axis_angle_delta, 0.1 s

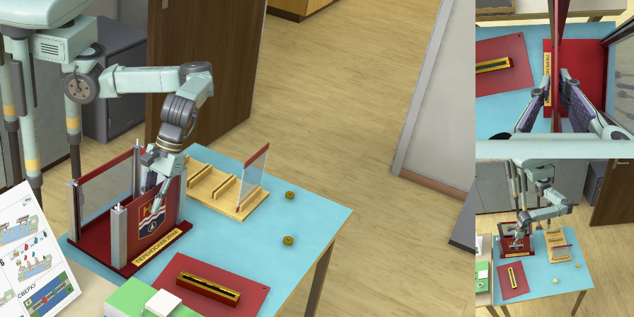R 597 -424 901, -13 -33 -94, -93 36 0, 16. Base. Camera 962 -1507 1795, -13 83 -54, 97 22 11

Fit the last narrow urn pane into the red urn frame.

position: 0.0 0.0 0.5; rotation: 0.95 0.03 0.32 0.1
